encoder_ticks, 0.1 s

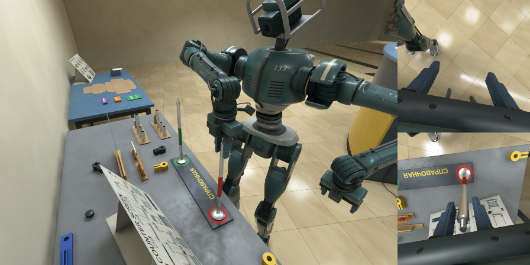R joints 109 -4 -107 68 116 -82 78, 473 76 333, -2 0 -100, 20 98 -1, 30. L joints 77 86 -103 120 87 -92 25, 230 400 167, -44 7 -90, 17 99 0, 82. Torso joints 489. Base. Camera 895 388 721, -61 -60 -52, -70 71 0
3290,2005,828,2822,3364,1119,2938,30,2926,3027,871,3415,3040,1007,2337,82,489,0,0,2048

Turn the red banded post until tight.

3273,2008,853,2817,3339,1103,2630,30,2927,3028,872,3416,3041,1005,2337,82,488,0,0,2048
